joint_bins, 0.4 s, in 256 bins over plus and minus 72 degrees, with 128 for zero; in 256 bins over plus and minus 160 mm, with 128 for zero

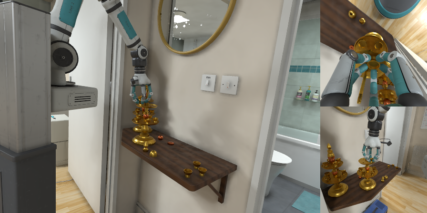R joints 18 7 131 -1 34 -66, 453 -128 241, 13 -5 -99, 65 76 4, 31, tips 0 -24 145, 21 -7 144, 13 19 145, -13 19 145, -22 -8 145. Torso joints 732. Base. Camera -397 -694 384, 87 46 -16, 48 -87 9

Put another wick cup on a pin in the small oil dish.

131 120 132 128 132 127 52 128 127 128 129 128 128 129 128 128 127 128 128 128 128 128 128 128 128 128
